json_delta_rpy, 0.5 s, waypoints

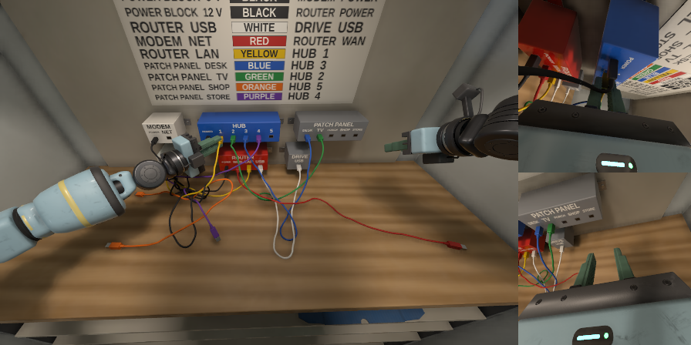R 584 -349 224, 77 8 -64, 9 -100 -1, 34. L 682 129 181, 74 -68 2, 1 3 100, 12. Base. Head 0 40. Camera 186 1 476, 77 0 -64, 0 -100 0

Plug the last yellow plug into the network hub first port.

{"right": {"position": {"x": 1.4, "y": -1.1, "z": -1.2}, "rotation": {"roll": 0.1, "pitch": 0.1, "yaw": 0.0}}, "left": {"position": {"x": 4.3, "y": -3.5, "z": 2.1}, "rotation": {"roll": 0.1, "pitch": 0.1, "yaw": -0.5}, "grip": 0.00}, "base": {"forward": 0.1, "left": -0.1, "turn_left": 0.0}}
